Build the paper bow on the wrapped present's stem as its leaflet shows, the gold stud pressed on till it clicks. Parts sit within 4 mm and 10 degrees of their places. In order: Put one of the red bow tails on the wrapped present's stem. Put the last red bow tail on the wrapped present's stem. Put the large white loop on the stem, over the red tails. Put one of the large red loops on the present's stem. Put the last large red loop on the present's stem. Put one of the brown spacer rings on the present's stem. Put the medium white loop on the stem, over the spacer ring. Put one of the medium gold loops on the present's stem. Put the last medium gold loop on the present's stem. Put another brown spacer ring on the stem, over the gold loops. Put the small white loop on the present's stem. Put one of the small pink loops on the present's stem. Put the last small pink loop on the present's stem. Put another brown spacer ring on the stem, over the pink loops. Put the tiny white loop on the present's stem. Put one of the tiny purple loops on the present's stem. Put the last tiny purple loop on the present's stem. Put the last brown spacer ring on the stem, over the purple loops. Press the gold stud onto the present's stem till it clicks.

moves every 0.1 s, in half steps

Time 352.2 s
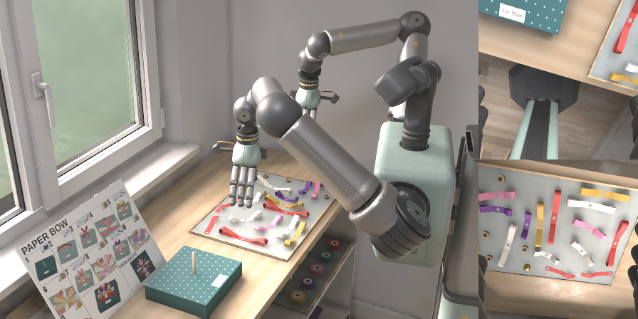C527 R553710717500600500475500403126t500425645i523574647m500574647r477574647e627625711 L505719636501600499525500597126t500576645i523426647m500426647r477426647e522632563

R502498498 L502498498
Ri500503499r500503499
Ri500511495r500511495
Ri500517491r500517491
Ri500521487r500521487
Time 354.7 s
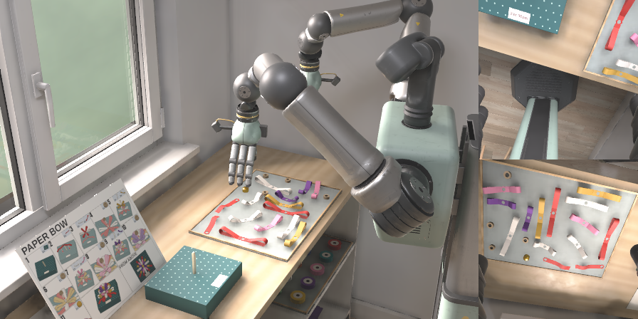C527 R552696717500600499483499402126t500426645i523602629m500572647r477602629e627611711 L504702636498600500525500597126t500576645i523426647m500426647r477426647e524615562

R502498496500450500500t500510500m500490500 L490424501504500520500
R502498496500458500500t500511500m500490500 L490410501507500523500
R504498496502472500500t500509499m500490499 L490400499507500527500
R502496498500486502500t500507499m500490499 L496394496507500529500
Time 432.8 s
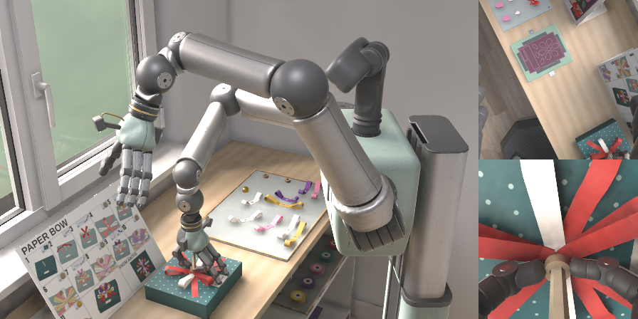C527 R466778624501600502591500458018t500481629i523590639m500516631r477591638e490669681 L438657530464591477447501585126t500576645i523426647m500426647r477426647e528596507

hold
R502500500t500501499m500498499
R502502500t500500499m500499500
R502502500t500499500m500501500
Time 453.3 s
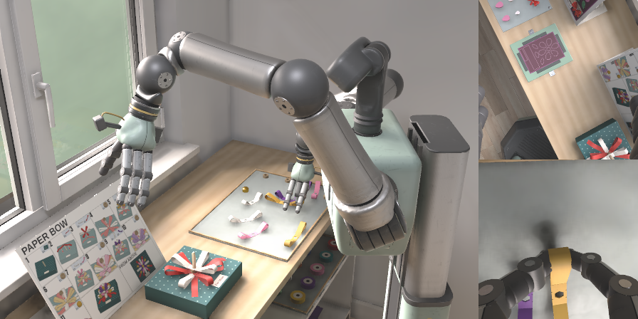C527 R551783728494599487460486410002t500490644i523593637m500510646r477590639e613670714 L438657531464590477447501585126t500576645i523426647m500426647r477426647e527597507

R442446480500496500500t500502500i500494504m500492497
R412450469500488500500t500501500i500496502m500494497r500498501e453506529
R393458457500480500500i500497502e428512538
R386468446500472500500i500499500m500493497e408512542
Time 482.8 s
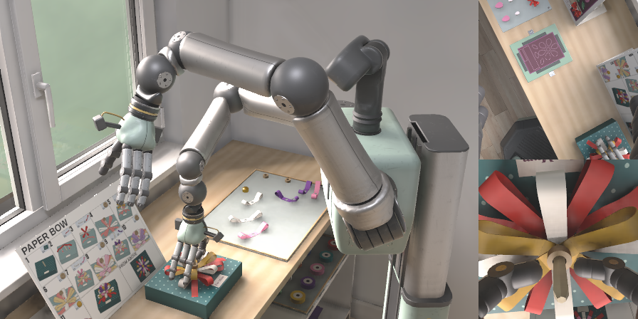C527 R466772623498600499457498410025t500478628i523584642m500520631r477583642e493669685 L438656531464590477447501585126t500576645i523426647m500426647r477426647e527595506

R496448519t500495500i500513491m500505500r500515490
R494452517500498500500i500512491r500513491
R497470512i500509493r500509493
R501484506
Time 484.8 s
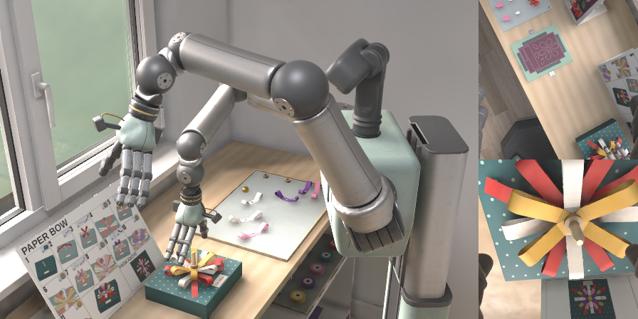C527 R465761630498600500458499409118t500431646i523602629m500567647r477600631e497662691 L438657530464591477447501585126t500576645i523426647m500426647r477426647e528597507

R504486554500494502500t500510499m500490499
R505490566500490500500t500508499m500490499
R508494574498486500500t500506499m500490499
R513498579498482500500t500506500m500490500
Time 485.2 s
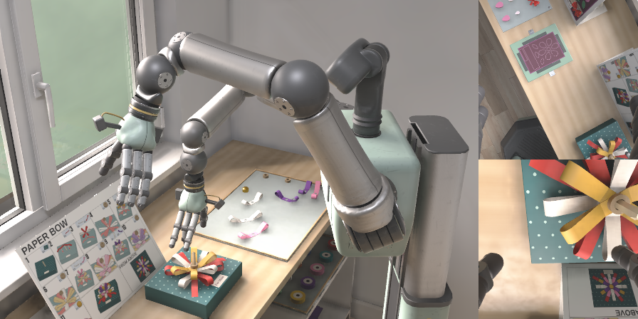C527 R465759643497600499465498406098t500440645i523602629m500556646r477600631e506662701 L438657531464591477447501585126t500576645i523426647m500426647r477426647e528597507

R517502583498480500500t500506500m500489500e558500552
R521504582498480500500t500508500m500488500
R525504580498480502500t500508500m500488500
R528506577500480502500t500509500m500488500
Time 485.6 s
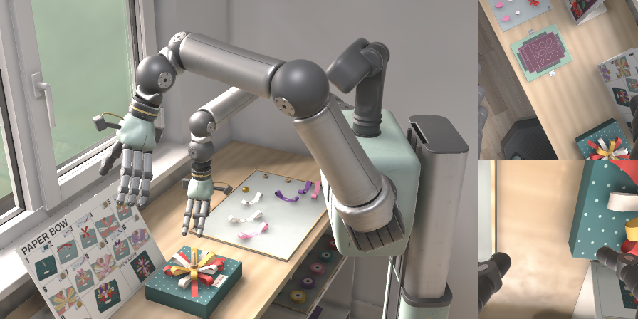C527 R470760663498600496481496402075t500448645i523602629m500540646r477600631e520663713 L438657531464591477447501585126t500576645i523426647m500426647r477426647e528597507

R532508577500480500500t500509500m500488500
R536512575500480500500t500509500m500488500
R540516570500480500500t500509500m500495500
R544520570500480500500t500509500m500495500
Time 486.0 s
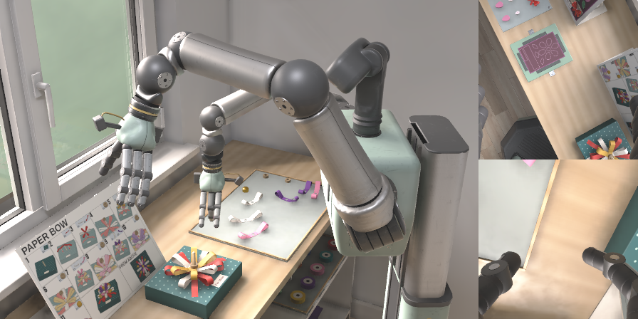C527 R478764680499600495497495400054t500458645i523602629m500530646r477600631e535667721 L438657531464591477447501585126t500576645i523426647m500426647r477426647e528597507

R545522566498480500500t500509500m500497500
R547524565498480500500t500510500m500497500
R551522563500480500500m500499500
R555516560500480500500t500505499i500499501m500491498r500502498
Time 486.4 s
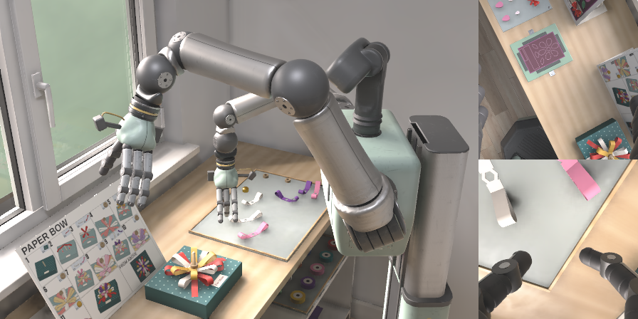C527 R488769694500600493512493401042t500467645i523602629m500527646r477600631e551672725 L438657531464591477447501585126t500576645i523426647m500426647r477426647e527597507

R559510558500480500500t500501499i500501500m500499500
R561510558500480500500t500504500
R562510556500480500500t500505499i500499501m500496499
R564512551500480500500t500512497i500496503m500484495r500500499
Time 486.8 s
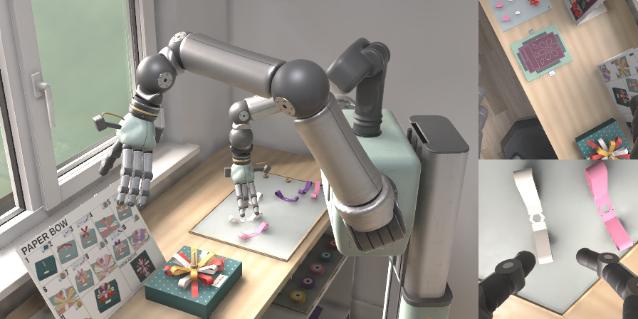C527 R500771705502600492526492404036t500470645i523602630m500524646r477599632e567676727 L438657531464591477447501585126t500576645i523426647m500426647r477426647e527597507

R559514546500484500500t500501500i500501499m500502500r500503497
R555518540500490500500t500499501i500503497m500507502r500503498
R548520531500494500500i500504496r500502498
R537520522502496500500i500504496r500504496
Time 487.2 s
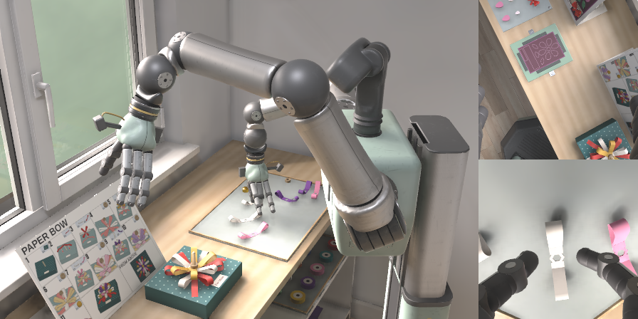C527 R512776715503600491535491407035t500473645i523599632m500525646r477599632e579678726 L438657531464591477447501585126t500576645i523426647m500426647r477426647e527597507

R521516512
R511512505i500504496
R504504500500500500500
R502500498
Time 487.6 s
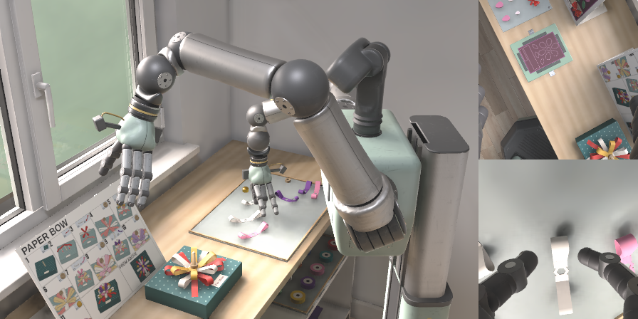C527 R514779716503600492535491407036t500472645i523599632m500525646r477602629e580678726 L438657531464591477447501585126t500576645i523426647m500426647r477426647e527597507

hold
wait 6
R501504494t500503500i500504497m500497500
R503514490500498500500t500507500m500493500
R503524490t500510500m500490500
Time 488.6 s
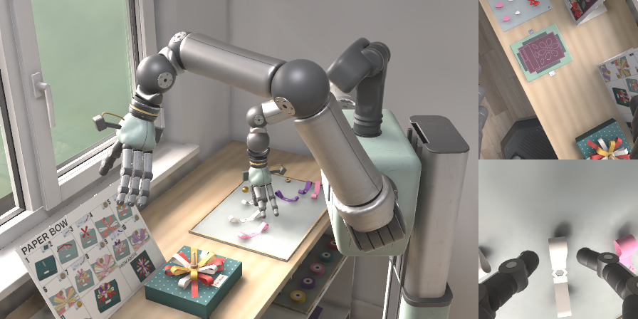C527 R514780715503600492536491407031t500474645i523601631m500523647r477602629e579678726 L438657531464590477447501585126t500576645i523426647m500426647r477426647e527597507

R501528494t500502500m500498500
R500522498t500505499i500498501m500493498r500498502
R502516498t500502500i500500499m500498500r500501500
Rt500505500i500501499m500496500
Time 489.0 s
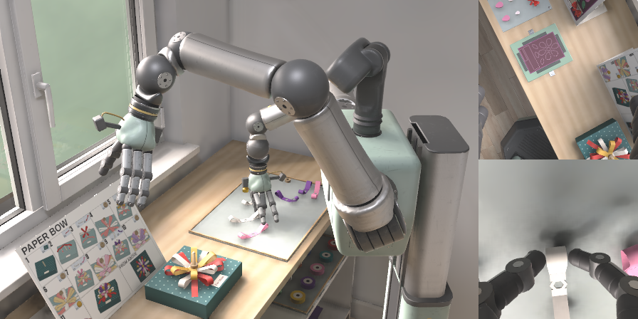C527 R514785715503600492536491407020t500479645i523601630m500517646r477602630e577678726 L438657531464591477447501585126t500576645i523426647m500426647r477426647e527597507

Rt500502501m500501501
R502498500t500503499i500500501m500496499r500499501
Rt500501500i500500501m500499500r500501499
Rt500502499m500498499r500501499
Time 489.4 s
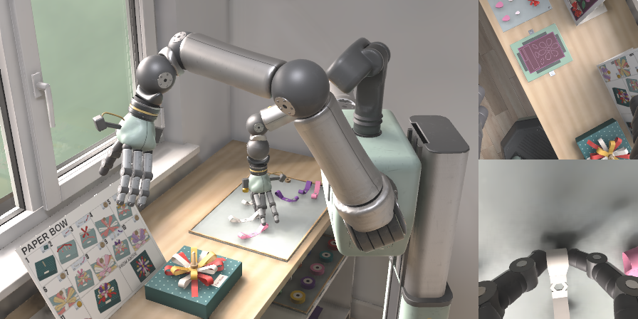C527 R515786715503600492536491407013t500483645i523603629m500514646r477602630e577678726 L438657531464590477447501585126t500576645i523426647m500426647r477426647e527597507

Rt500500501m500500501
Rt500504501m500498501
Rt500502499m500497499r500501499
Rt500501500m500499500
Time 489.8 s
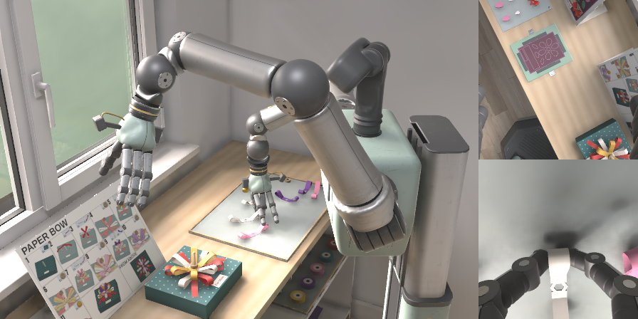C527 R515786715503600492536491407010t500485645i523601631m500513647r477601631e577678726 L438657531464590477447501585126t500576645i523426647m500426647r477426647e527597507

Rt500501500m500499500
Rt500505499i500500499m500494498r500500499
Rt500504499i500498502m500495498r500498501
Ri500497502r500498502
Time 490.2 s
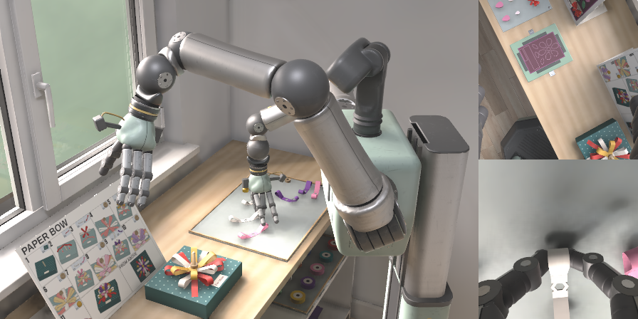C527 R515786715503600492536491407007t500486645i523599633m500511646r477598633e577678726 L438657531464590477447501585126t500576645i523426647m500426647r477426647e527597507

Ri500498501r500499501
R502496498i500499501
R502484498i500495503
R500470496
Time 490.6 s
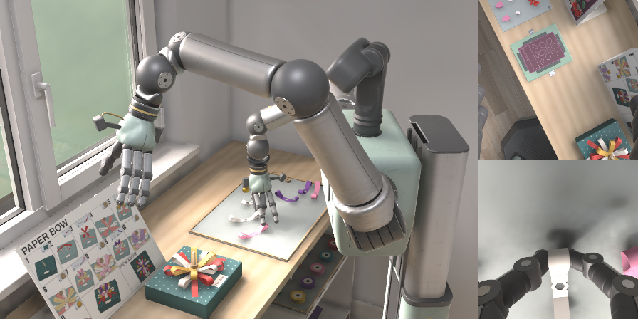C527 R515785715503600492536491407007t500486645i523596635m500511646r477596635e577678726 L438657531464591477447501585126t500576645i523426647m500426647r477426647e527597507

R482452484i500497502m500497499
R462440468500496500500i500498501r500499500
R440446446500486498500
R422456430500478498500t500504499i500497502m500495499r500499501
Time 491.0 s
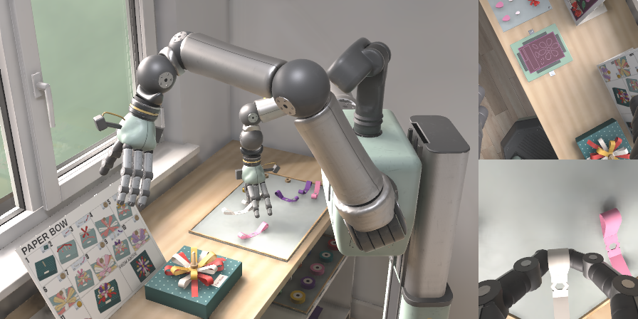C527 R507774709503600492540491409007t500486645i523591638m500511646r477595635e572676727 L439656531464590477447501585126t500576645i523426647m500426647r477426647e527597507

R414466415500472500500i500497502r500494504
R418474408502470500500i500497502
R429474405502468498500t500504498i500497502m500494498r500497502
R433464399500468500500r500497502e386474470
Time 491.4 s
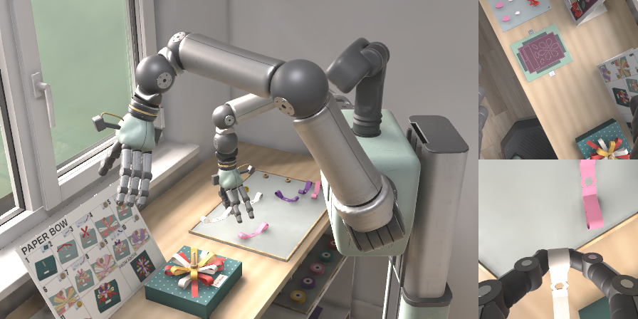C527 R491769692506600494557492418007t500487645i523589639m500511646r477590639e546672724 L438657531464591477447501585126t500576645i523426647m500426647r477426647e527597507

R445452401500468500500t500504499m500495499e400468469
R453444400500468500500t500503499i500501500m500496499r500498501e403454458
R458446394500468500500t500504499m500495498e404440450
R464454391500470500500t500503499i500501499m500496498e407442440
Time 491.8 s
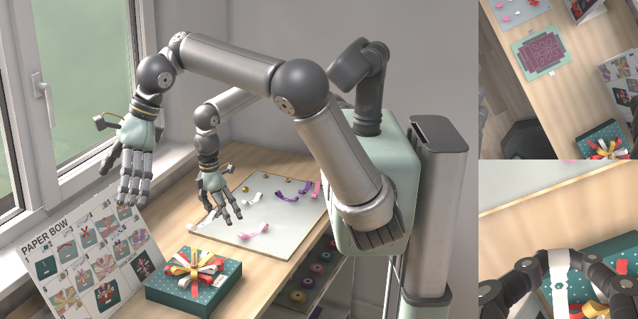C527 R477757668507600496577492436007t500487645i523589640m500511646r477588640e525662716 L438657531464590477447501585126t500576645i523426647m500426647r477426647e527596507

R471464384500468500500i500502498m500497499r500502498e408444428
R479474384500470500500t500502499i500504497m500498499r500504497e413456421
R486484391500476500500i500505497r500505497e426474428
R494492406500484500500m500497499e439490434
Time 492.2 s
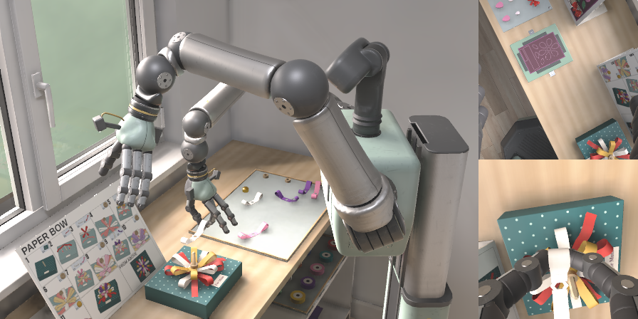C527 R472752644508600499588492454007t500487645i523592637m500511646r477592637e507653700 L438657530464591477447501585126t500576645i523426647m500426647r477426647e528596507

R499502434t500503499m500495499e459498456
R502508466498498500500t500504499i500498501m500493498r500498501
R502506486t500505498i500496503r500496503
Rt500504499i500495503m500495498r500495503
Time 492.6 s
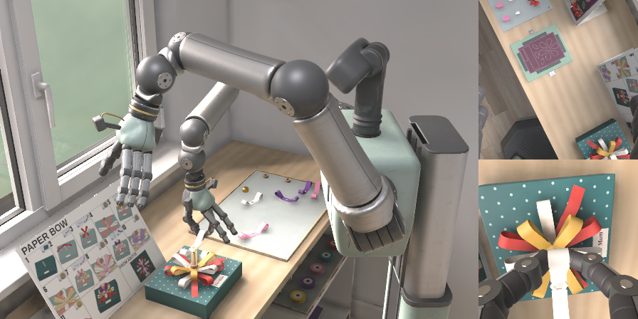C527 R471753634508600499590492457006t500487645i523592638m500511646r477592638e501653693 L438657530464591477447501585126t500576645i523426647m500426647r477426647e528596507

Rt500503499i500497502m500496499r500497502
Ri500500499m500497499r500500499
R502500500t500502499i500504497m500498499r500504498
R500504502498498502500i500506496r500506496
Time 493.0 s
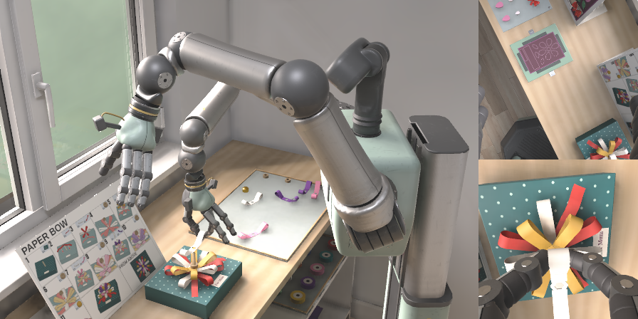C527 R471753634508600499590492458007t500487645i523591638m500511646r477592637e501653694 L438657530464591477447501585126t500576645i523426647m500426647r477426647e528596507

R500508502498496502500i500506496m500499499r500505496
R500510502496496504500i500505497r500504497
R498512502496496504500t500503499i500502499m500495499r500502498
R500512502t500504499i500497502m500493498r500498502
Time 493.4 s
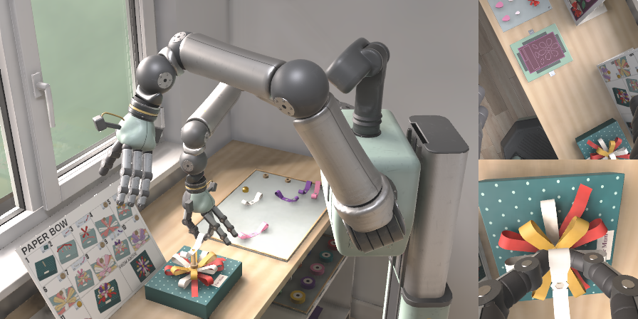C527 R471756635506600497592493460007t500487645i523596634m500511646r477596635e502655695 L438657531464591477447501585126t500576645i523426647m500426647r477426647e528596507

R502512500m500492497r500494504
R502512498i500495503m500493498r500493504
R502510498i500495503m500495499r500496503
R502510500t500503499i500498502m500497499r500499501
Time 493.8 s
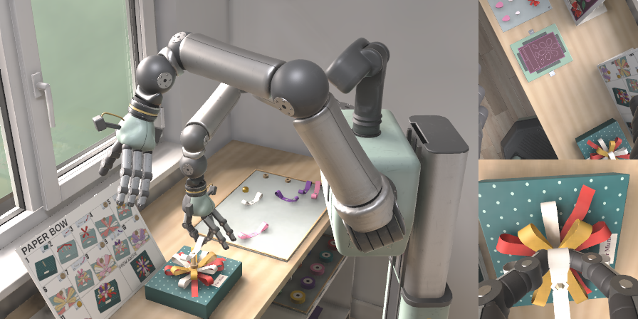C527 R471759635506600496592493461006t500487645i523590638m500511647r477590639e502656695 L438657530464591477447501585126t500576645i523426647m500426647r477426647e528596507

R502508500t500502499i500501500m500498499r500502499
R502504500i500503498r500503498
Ri500504497m500498499r500505497
Rt500501500i500505496r500505496
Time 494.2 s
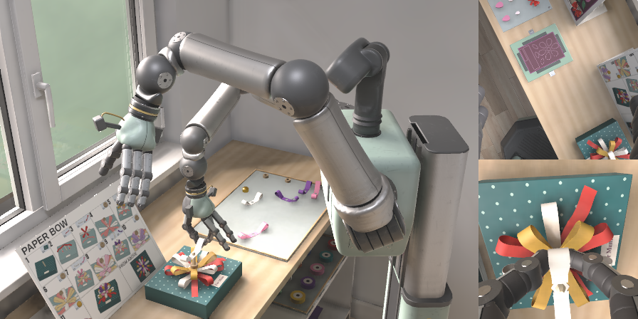C527 R471760635506600496592493461007t500487645i523593637m500511646r477595636e501657695 L438657531464591477447501585126t500576645i523426647m500426647r477426647e528596507

Rm500499500r500504497
Rt500502499m500497499r500504497
hold
R504498500m500498499
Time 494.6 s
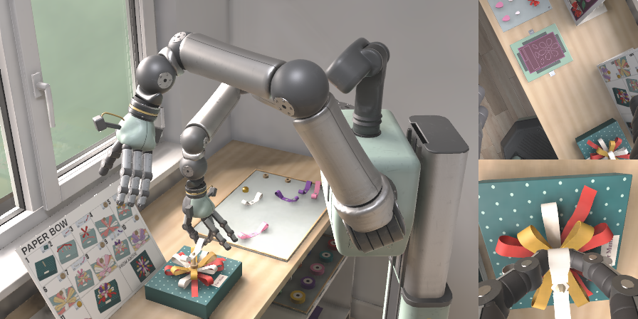C527 R471760635506600496592493461007t500487645i523596634m500511646r477597634e501657695 L438657530464591477447501585126t500576645i523426647m500426647r477426647e528596507

R504498502
Rt500503499i500499501m500496499r500501499
Rt500504499i500497502m500494498r500499500
Rt500505498i500494504m500493497r500498502
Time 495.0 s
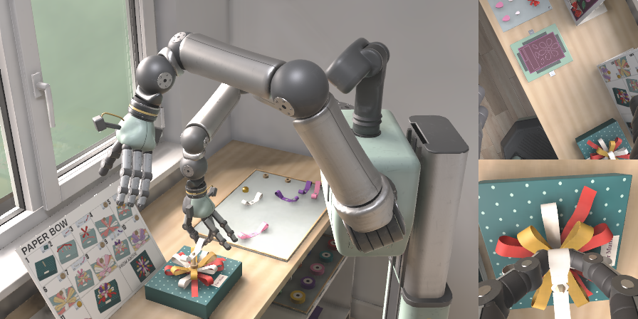C527 R471760635506600496592493461007t500487645i523595635m500511646r477596635e502657695 L438657530464591477447501585126t500576645i523426647m500426647r477426647e528596507

Ri500494504m500493498r500498501
Rt500502499i500499501m500497499r500501499
R502500500t500499500i500504498m500500501r500502498
Rm500501500r500500501
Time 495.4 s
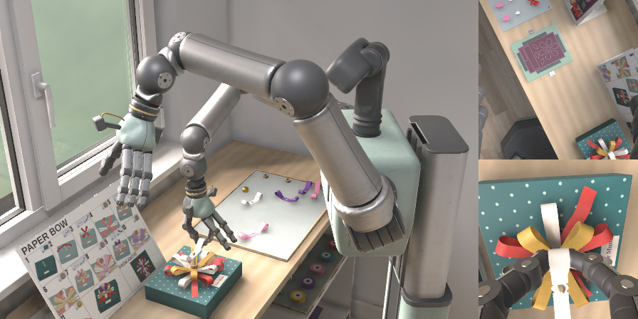C527 R471760635506600496592493460008t500486645i523595636m500512647r477596635e502657695 L438657530464591477447501585126t500576645i523426647m500426647r477426647e528596507

Rt500499500m500501500
Rt500499500i500501499m500501499r500499501
Rt500498500i500499500m500502500r500501499
Rt500494500i500500499m500506500
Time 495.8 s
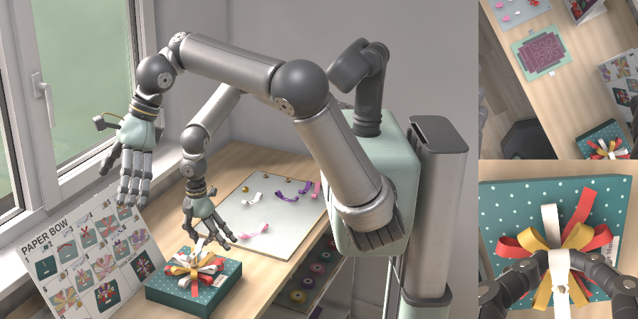C527 R471760635506600497592493460011t500485645i523593637m500513646r477595636e502657695 L438657531464591477447501585126t500576645i523426647m500426647r477426647e528596507

Rt500491500i500505496m500511500r500505496
Rt500489500i500508494m500512500
Rt500491500i500508493r500507494
Ri500507494
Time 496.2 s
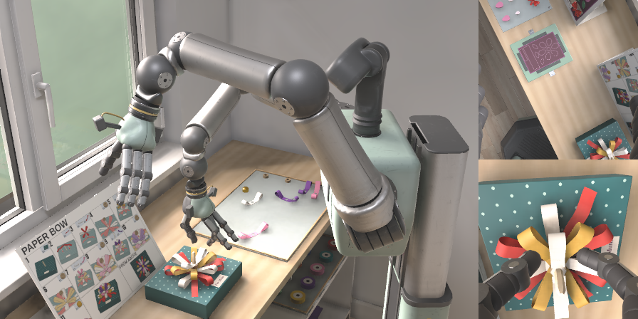C527 R471760635506600496592493461033t500474645i523599633m500525647r477599632e502657695 L438657531464591477447501585126t500576645i523426647m500426647r477426647e528596507

Rr500504497
Rr500504497
hold
R504502500
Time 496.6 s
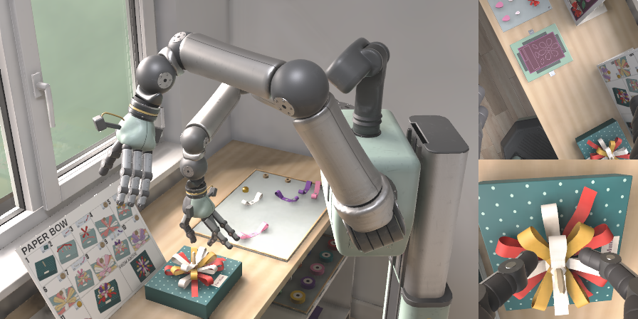C527 R471760635506600496592493461036t500472645i523603629m500526647r477602630e502657695 L438657531464591477447501585126t500576645i523426647m500426647r477426647e528596507

R504506500
R502512500
R502520498
R502524498
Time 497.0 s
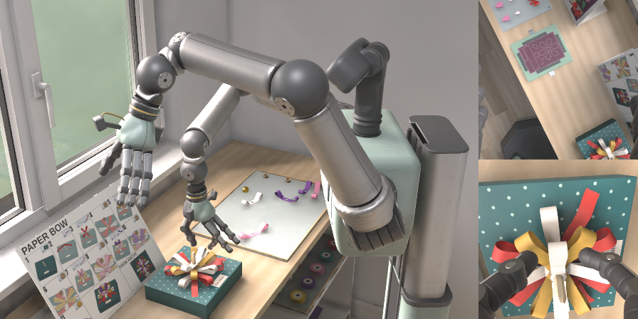C527 R471764635506600497592493461036t500472645i523603629m500526647r477601630e501659695 L438657531464591477447501585126t500576645i523426647m500426647r477426647e528596507

R502522500
R502506500
R502486500
R505468511
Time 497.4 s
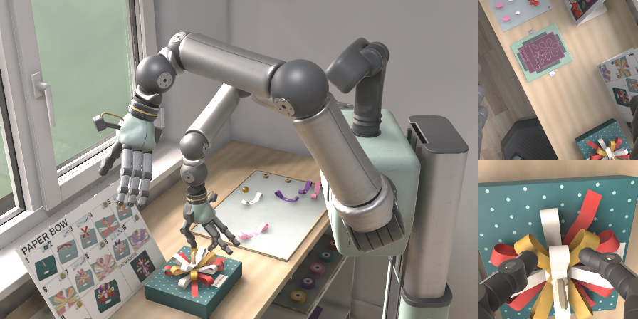C527 R471764635506600496592493461036t500472645i523603629m500526647r477601630e501660695 L438657531464591477447501585126t500576645i523426647m500426647r477426647e528596507

R510456535e529476527
R519464566500506500500e552482551
R532488593500514500500e572500567
R544508610500520498500
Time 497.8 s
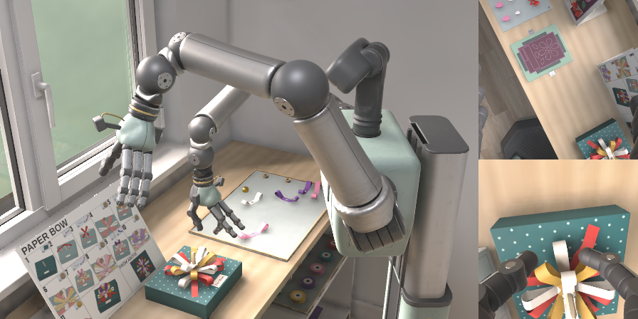C527 R475758648505600496590493456036t500472645i523603629m500526647r477601630e512657706 L438657530464591477447501585126t500576645i523426647m500426647r477426647e528596507

R552518611500522498500
R561526602500522498500
R566534591502524500500
R574538587502524500500
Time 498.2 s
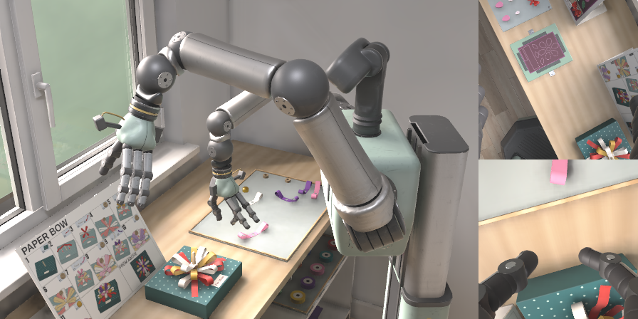C527 R489765674506600494579492440036t500472645i523603629m500526647r477601630e535665720 L438657531464591477447501585126t500576645i523426647m500426647r477426647e528597507

R579534580502522500500
R589530581502524498500
R593526574502524498500
R590526567502520498500e615528508
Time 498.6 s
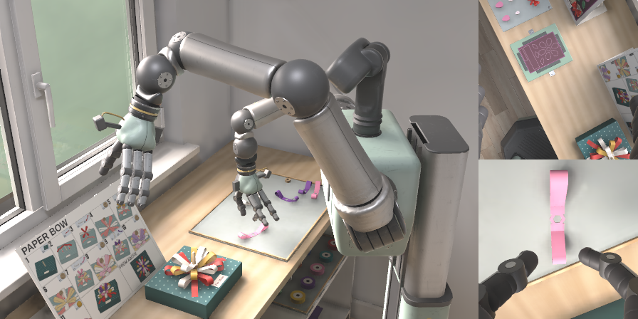C527 R508772691506600493567491427036t500472645i523603629m500526647r477601630e562676727 L438657531464591477447501585126t500576645i523426647m500426647r477426647e527597507

R580528556502516500500e597506500
R559526540502510500500e564492497
R534522520
R515514508
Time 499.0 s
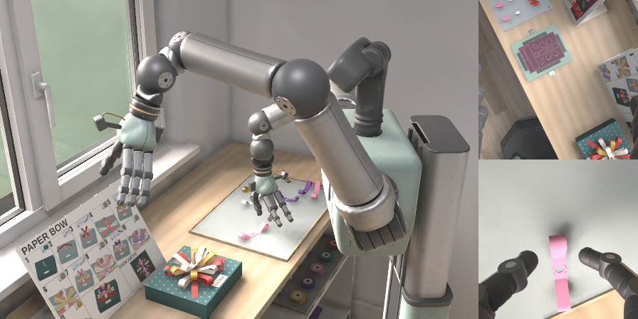C527 R519778698506600493563491423036t500472645i523603629m500526647r477601630e578676726 L439657531464591477447501585126t500576645i523426647m500426647r477426647e527597507

R506506501
hold
R502498498
hold
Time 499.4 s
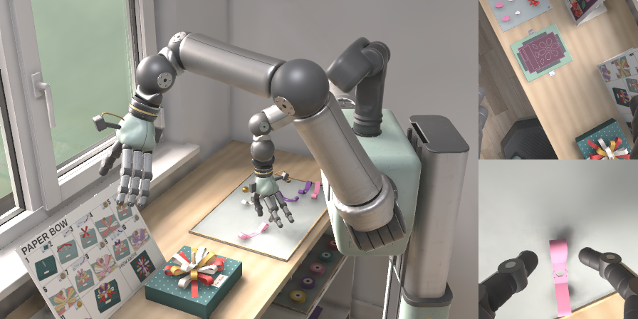C527 R519779698506600493563491423036t500472645i523603629m500526647r477601630e578676726 L438657531464590477447501585126t500576645i523426647m500426647r477426647e527596507

R502502496t500504500m500496500
R499510492t500507500m500493500
R499520490t500510500m500490500
R501528492t500502499m500497499r500501499
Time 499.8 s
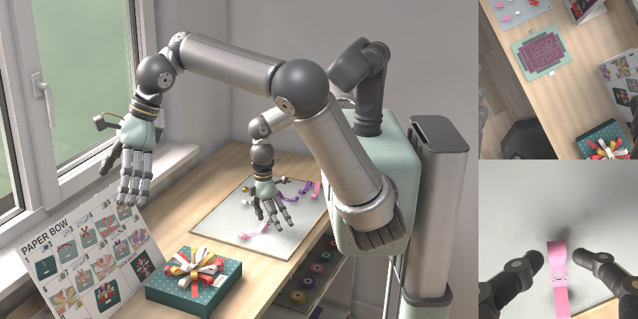C527 R519781697506600493563491423025t500478645i523603629m500520647r477601630e576676726 L438657531464590477447501585126t500576645i523426647m500426647r477426647e527596507

R502526496t500505499i500498501m500492498r500499500
R502518498t500502500i500499500m500498500r500501499
R502510498t500504501i500501499m500497501
R502504498t500499501m500501501
